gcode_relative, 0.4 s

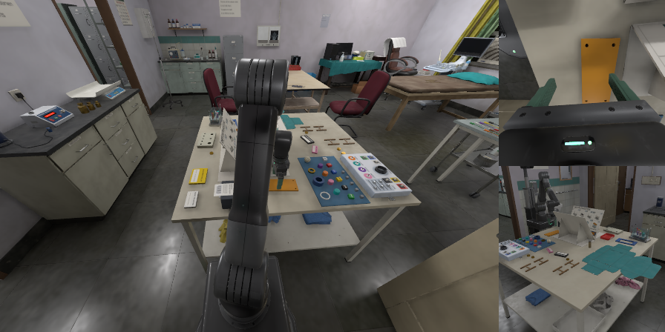R 495 -184 92, 0 0 -100, 100 1 0, 96. Base. Head -4 40. Camera -84 -7 674, 76 -5 -64, -7 -100 0

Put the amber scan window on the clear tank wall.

G91 G1 X8.6 Y-27.9 Z-20.9 A0.3 B-0.2 C-3.7 S95.8
